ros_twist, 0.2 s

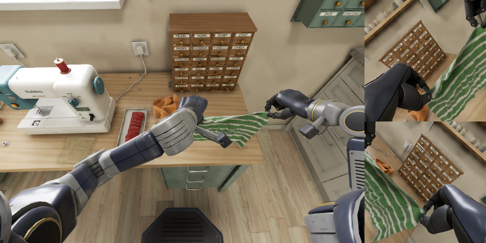R 447 -302 465, 28 13 -95, 86 40 31, 0, tips 16 41 122, 17 54 123, 7 45 63, -10 43 56, -22 42 51. L 424 -56 465, 29 -11 -95, -89 33 -31, 0, tips 16 -41 123, 16 -56 124, 6 -45 63, -10 -43 56, -22 -42 51. Base. Head 0 55. Camera 105 -1 903, 57 0 -82, 0 -100 0

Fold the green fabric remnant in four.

right_twist: {linear: {x: 0.024, y: -0.008, z: -0.052}, angular: {x: 0.00, y: 0.00, z: 0.00}}
right_gripper: {position: 0.000}
right_thumb: {thumb_x: 0.000, thumb_y: 0.000, thumb_z: 0.000}
right_index: {index_x: 0.000, index_y: 0.000, index_z: 0.000}
right_middle: {middle_x: 0.000, middle_y: 0.000, middle_z: 0.000}
right_ring: {ring_x: 0.000, ring_y: 0.000, ring_z: 0.000}
right_little: {little_x: 0.000, little_y: 0.000, little_z: 0.000}
left_twist: {linear: {x: 0.018, y: -0.007, z: -0.051}, angular: {x: 0.00, y: 0.00, z: 0.00}}
left_gripper: {position: 0.000}
left_thumb: {thumb_x: 0.000, thumb_y: 0.000, thumb_z: 0.000}
left_index: {index_x: 0.000, index_y: 0.000, index_z: 0.000}
left_middle: {middle_x: 0.000, middle_y: 0.000, middle_z: 0.000}
left_ring: {ring_x: 0.000, ring_y: 0.000, ring_z: 0.000}
left_little: {little_x: 0.000, little_y: 0.000, little_z: 0.000}
cmd_vel: {linear: {x: 0.000, y: 0.000}, angular: {z: 0.00}}
head: {pan: 0.00, tilt: 0.00}
